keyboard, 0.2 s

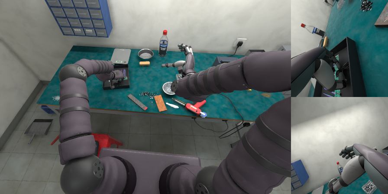R 136 451 559, -57 32 76, 66 -38 65, 114, tips 15 -24 137, 21 109 141, 4 109 141, -13 110 136, -28 111 118. L -224 862 741, -19 93 32, -84 2 -55, 3, tips 16 -27 122, 17 -54 123, 7 -36 71, -9 -34 62, -22 -34 55. Camera 868, 0 83 56, 100 0 0

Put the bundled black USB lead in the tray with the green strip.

L> f1 x3 ring 0 0 -1
